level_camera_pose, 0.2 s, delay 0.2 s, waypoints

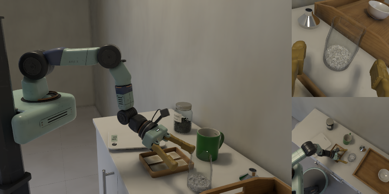R 110 361 628, 76 38 -53, -58 0 -82, 100. Camera 439, 0 27 96, 100 -1 0
R528590407576538447442500418100

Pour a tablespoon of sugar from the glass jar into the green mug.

R537596400575538446441501419100
